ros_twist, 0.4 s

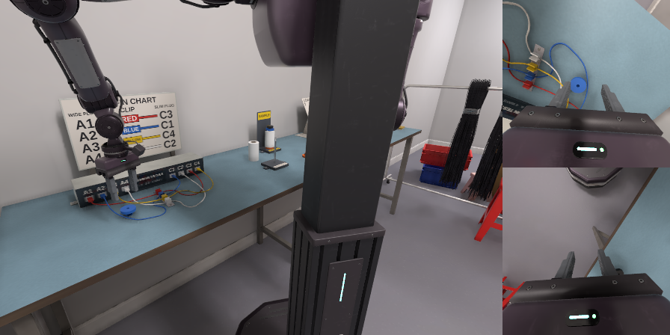R 404 -346 897, 0 0 -100, 48 88 0, 44. L 213 527 882, 0 0 -100, -80 60 0, 59. Base. Camera -533 278 1230, 91 -18 -37, -20 -98 -1

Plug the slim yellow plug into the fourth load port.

right_twist: {linear: {x: -0.001, y: 0.000, z: 0.001}, angular: {x: 0.00, y: 0.00, z: 0.00}}
right_gripper: {position: 0.044}
left_twist: {linear: {x: -0.102, y: -0.028, z: 0.085}, angular: {x: 0.00, y: -0.01, z: 0.69}}
left_gripper: {position: 0.059}
cmd_vel: {linear: {x: 0.000, y: 0.000}, angular: {z: 0.000}}
